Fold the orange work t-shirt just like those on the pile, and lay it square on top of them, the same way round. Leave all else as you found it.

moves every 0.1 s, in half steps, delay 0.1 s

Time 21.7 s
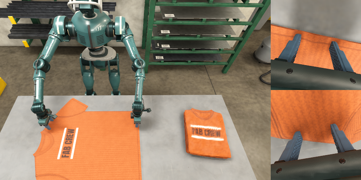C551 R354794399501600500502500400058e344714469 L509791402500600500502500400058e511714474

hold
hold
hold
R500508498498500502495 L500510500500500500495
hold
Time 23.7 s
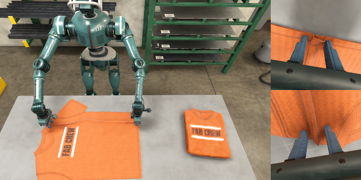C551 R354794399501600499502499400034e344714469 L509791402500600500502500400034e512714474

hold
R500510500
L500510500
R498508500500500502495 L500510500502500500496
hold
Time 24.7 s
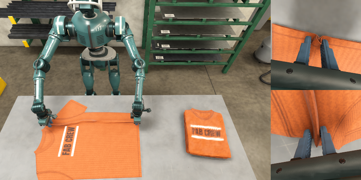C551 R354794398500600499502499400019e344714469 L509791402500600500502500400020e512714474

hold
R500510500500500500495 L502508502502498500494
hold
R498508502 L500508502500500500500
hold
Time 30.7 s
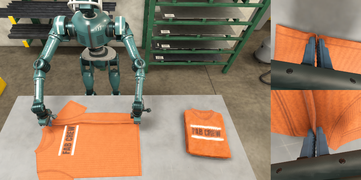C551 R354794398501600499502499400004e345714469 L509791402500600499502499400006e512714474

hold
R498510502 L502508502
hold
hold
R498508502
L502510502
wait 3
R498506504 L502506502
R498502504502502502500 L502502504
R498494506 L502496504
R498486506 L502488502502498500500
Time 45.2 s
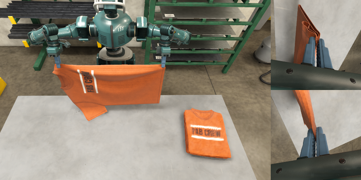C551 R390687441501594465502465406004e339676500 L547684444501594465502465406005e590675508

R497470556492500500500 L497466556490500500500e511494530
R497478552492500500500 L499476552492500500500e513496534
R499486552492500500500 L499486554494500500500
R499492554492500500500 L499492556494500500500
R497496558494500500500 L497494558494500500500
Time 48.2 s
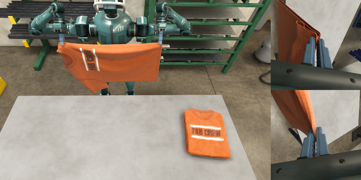C551 R388678479502585447502447415004e330677526 L545674483502585447502447415005e598677533

hold
hold
R500502500 L500502500
R500512500e500512502 L500512500e500512502
R500528500e500528502 L500528500e500528502
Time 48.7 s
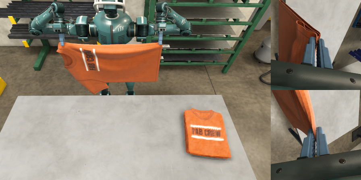C551 R388678479502585447502447415004e330677526 L545674483502585447502447415005e598677533

R500542500e500542500 L502542500e500542500
R500550500e498548506 L502550500e502548506
R500550500e498546508 L500550500e502546508
R500546502e500544506 L500546500e500544506
R500542500e500544502 L500544500e500544500
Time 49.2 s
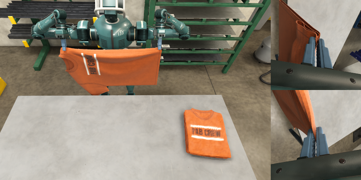C551 R388688479502585447502447415004e330687527 L545684483502585447502447415005e598687535

R500544500e500544500 L500544500e500546498
R500544500e500546498 L500542500e500544498
R500540500e500544496 L500538500e500542496
R500530500e502538488 L500530500e498538488
R500514500e502522492 L500516500e500520490
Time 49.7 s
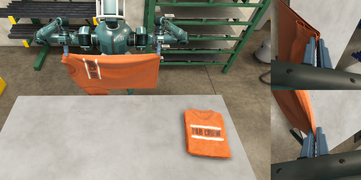C551 R388701479502585447502447415004e330699527 L545697483502585447502447415005e598699535

hold
hold
hold
hold
hold
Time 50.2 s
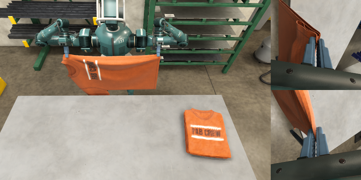C551 R388702479502585447502447415004e330702526 L545699483502585447502447415005e598701533

R500506496506500500500 L500506498504500500500
R500514492510500500500 L500514492510500500500
R500522482512500500500 L500524482514498500500
R499530472514498500500 L503532476514498500500
R501538464514498500500 L503538468512500500500
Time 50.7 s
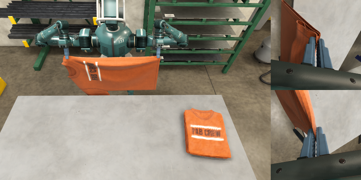C551 R388705477502588452502452412004e330702524 L545702481502588453502453412005e597701532

R501544458512500500500 L503544462512500500500
R501548454512500500500 L501550458512500500500
R501552450512500500500 L501554454512498500500
R501552448512500500500 L501554452512500500500
R501552448512498502500 L503554452512500500500
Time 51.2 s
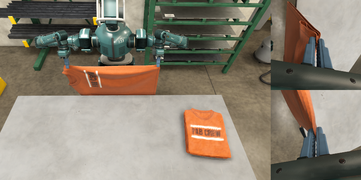C551 R389718466502593464503464407004e331704519 L546715471502593464503464407005e597703528

R501550450512498502500 L503552454512500500500
R501546452512500500500 L503548456512500500500
R501544452510500500500 L501546456510498500500
R501544454508500500500 L501544456508498500500
R501544454506500500500 L503546454508500500500
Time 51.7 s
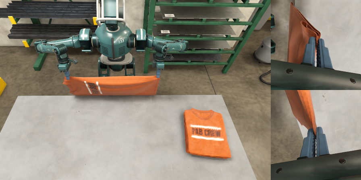C551 R389731452501597475504475403004e334706510 L546728459501597475504475403005e595705520

R503544452506500500500 L503546452506500500500
R503544450508500500500 L503548452506500500500
R501546448508500500500 L503546450506500500500
R501544448506500500500 L503546450508500500500
R501544448506500500500 L501544450508500500500
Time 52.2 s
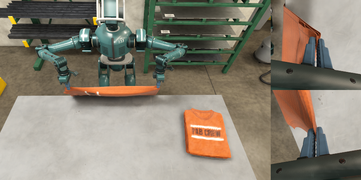C551 R390744439501598483504483402004e338710501 L547741446501598482504482402005e592709511

R501540450506500502500 L501544450506500500500
R501538452506502502500 L503540450506500500500
R501534452506502500500e525504465 L503536454506500500500e479502463
R501532452506500500500 L503532454506500498500
R499526452504500500500 L503528452
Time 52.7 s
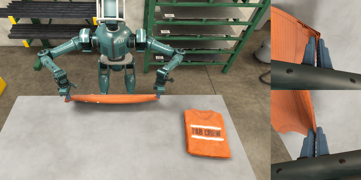C551 R390755426501599489503489401004e344713491 L547752432500599489504489401005e587711501

R501526452 L503528452
R501524448 L501528450500500500500
R501524446 L501526448
R501524446 L503526446
R501524446 L503524448
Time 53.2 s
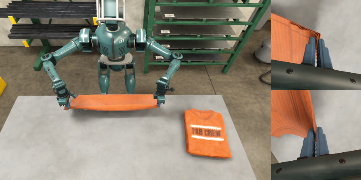C551 R391763413501600492503492400004e352715482 L548760419501600492504492400005e580714491

R501522450 L503522450
R501518454 L503520454
R501514460 L501516460
R501512466 L501514468
R499508476 L503510478
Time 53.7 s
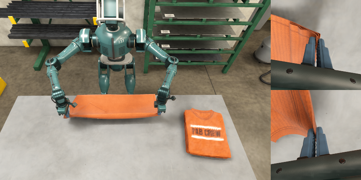C551 R391769400501600492504492400004e362717474 L548765406500600491504491400005e571716483

R500506484 L502506486
R500502492
L500500498
hold
hold
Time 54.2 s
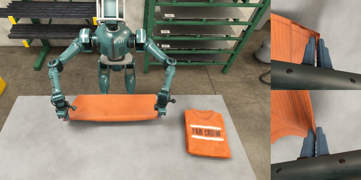C551 R391770396501600492504492400004e366717472 L548767403500600491504491400005e569716480

hold
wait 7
B505500500
B516500500
B531500500
B545500500
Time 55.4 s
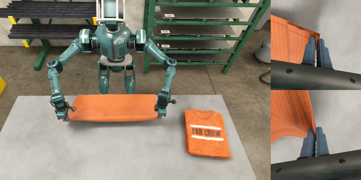C551 R391770393501600491503491400004e366717470 L548766399500600491504491401005e569716478

B554501500
B558501500
B556501500
L500500500 B549500500
B537500500
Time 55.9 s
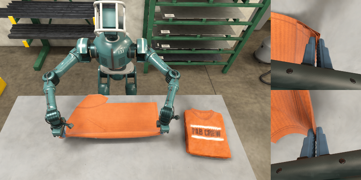C551 R393770363501600492503492400004e367717442 L550767370500600491504491400005e570716450

B523500500
hold
hold
hold
hold
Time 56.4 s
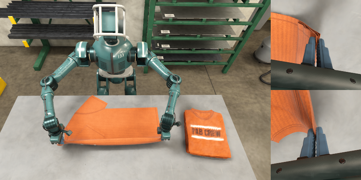C551 R393770355501600492504492400004e367717431 L550767361500600491504491400005e570716439

hold
hold
hold
hold
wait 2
R500504494496500500500 L500504494496500500500
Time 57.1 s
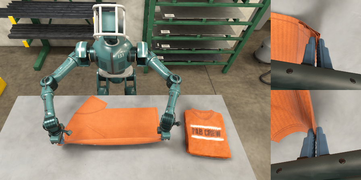C551 R393770355501600492503492400004e367717431 L550767362501600491504491400005e570716439

R500510488494500500500 L500510486494500500500
R500518482492500500500 L500518480492500500500
R501524474490500500500 L501524472492500500500
R501530470490500500500 L503530468492500500500
R501532468492498500500 L503534466492500498500
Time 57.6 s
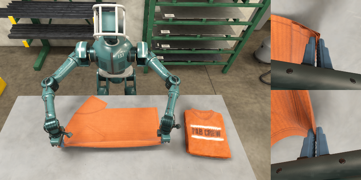C551 R393775351501599485503485401004e368719431 L550771356500599485504485401005e569718438

R501530470492498502500 L503532470492500498500
R501528474492500502500 L503528472492500500500
R501526478492500500500 L501526476492500500500
R500524480492500500500 L500526480492500500500
R500526482492500500500 L500526484492500500500
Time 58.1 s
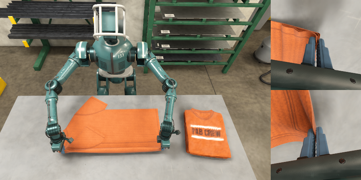C551 R393783344501598478504478402004e373723429 L550779349501598478504478402005e563722435

R500526484492500500500 L502528484492498500500
R500524484492500500500 L502526486492500500500
R500520486492500500500 L500520486492500500500
R500516490492500500500 L500516490492500498500
R500510492492500500500 L500510494494500498500
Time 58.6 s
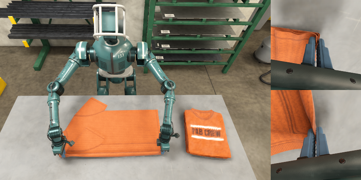C551 R393789340501596472504472404004e375726428 L550786345501596472504472404005e562726435

L500504496496500500500
R500500498
hold
hold
R500500500
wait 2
R500502500
hold
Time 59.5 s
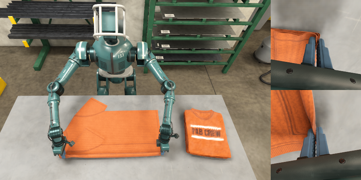C551 R393790339501595469504469405004e375727429 L550787344501595469504469405005e562726435

hold
hold
R500500500500502500510 L500500500500500500508
R500500500500502500522 L502500500500500500521
hold
R500498498498500500521 L500502498500500500524
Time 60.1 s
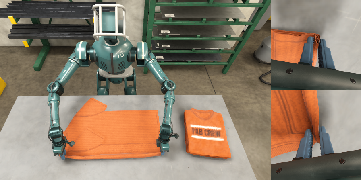C551 R393790339501595469503469405019e375727429 L550787344501595469504469405016e562726435

hold
R500500498500500500506 L500500498498500500507
R502496494498500500500 L500496494496500500500
R502490490494500500500 L500492490494500500500
R500484486492500500500 L500484486492500500500
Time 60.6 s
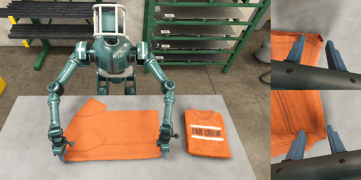C551 R394790339501595468503468405041e375727429 L551787344501595468504468405041e562727435

R498478484492500500503 L500478486492500500503
R500474486492500500500 L500474486492500500500
R502472492492500500500 L502472490492500500500
R500468498 L502468496
R500464504500500500504 L500464502500500500504
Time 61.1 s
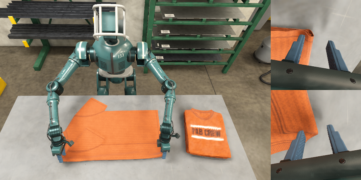C551 R394785335501593462503462408044e374726429 L551782340501592462504462408044e563725436

R498460508 L498458506502500500500
R500458508e486474504 L498456508502500500500e512474502
R500464508502500500500 L500462508
R500474506 L502474506502500500500
R500488504 L500488502
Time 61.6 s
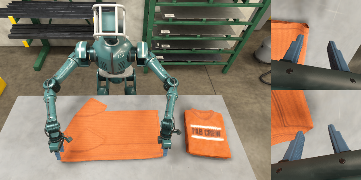C551 R393774336501592461503461408048e370720430 L551770342502592462504462408048e566720437

R500496500500500500503 L500496500500500500503
R500500500 L498500500500500500500
hold
L500500500
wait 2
R500496500 L500496500
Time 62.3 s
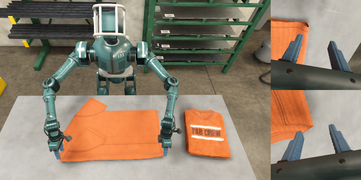C551 R393772337501592462503462408051e370720430 L551769342502593462504462407051e566719437

R500484500e500486500 L500486500e500484500
R500468500e500468500 L500470500e500466500
R500456500e500454500 L500454500e500454500
R500448500e500452500 L500446500e500452500
R500444500e500452500 L500446500e500452500
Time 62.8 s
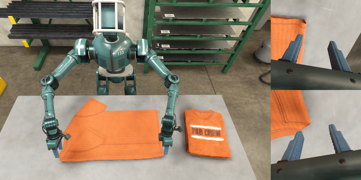C551 R393764337501592462503462408051e370714430 L551761342502593462504462408051e566713437

R500450500e500454500 L500452500e500454500
R500456500e500456500 L500456500e500456500
R500460500e500456500 L500458500e500458500
R500458500e500456500 L500458500e500456500
R500462500e500458500 L500462500e500458500
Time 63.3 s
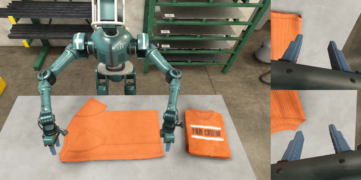C551 R393751337501592462503462408051e370701430 L551748342502593462504462407051e566700437

R500476500e500468500 L500474500e500466500
R500490500
hold
hold
hold
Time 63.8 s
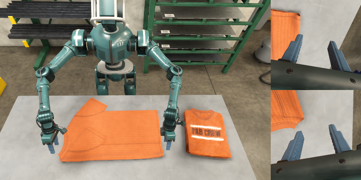C551 R393747337501593462503462408051e370695430 L551744342502593462504462407051e566694437

hold
R502500506504500500500 L500500506502500500500
R504504514506500500500 L500504512506500500500
R505506526506498500500 L499506522508500500500
R505508538506500500500 L499508532508500500500
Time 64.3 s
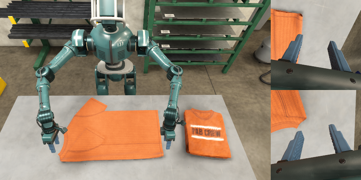C551 R394747339501593464504464407051e370695430 L551744344501594465504465407051e566694437

R507510550508500500500 L499510542506500500500
R513512558508500500500 L497512550506500500500
R514514566508500500500 L499514556506500500500
R514516574508500498500 L497514560508500500500
R516518580508500498500 L496516566508500502500
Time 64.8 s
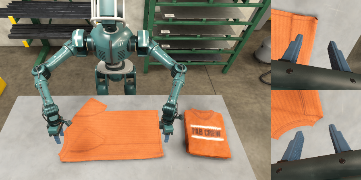C551 R396750352501595470504470405051e361696436 L550747355502595470504470405051e574695443

R518518584508498500500 L496518570508500502497
R518520588508498500500e465500535 L498520572508500500500
R518520590508500500500e467498535 L496520574508502500500
R518520592508500500500 L496520574506500500500
R518522592508500500500 L498524574508500500500
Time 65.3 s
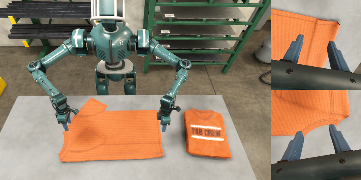C551 R401755377501597476504476403051e351697445 L549753376501597476504476403048e584696454

R518522590510500498500 L498522572508500502500
R518522588510500498500 L496522570508500502500
R518522586508500500500 L496522566506500500500
R518522580508500500500 L497522560508500500500
R516520572508500500500 L497520554508500500500
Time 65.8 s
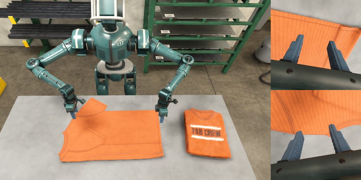C551 R406760398501598482504482402051e345699454 L549758393501598482504482402048e591696465

R514522568508500500500 L497520548508500500500
R514522564506500500500 L499522544506500500500
R515524562506498500500e494502510 L499524540506502500500
R515526562506498500500 L499526538506500500500
R516528564506500500500 L497528538506500502500
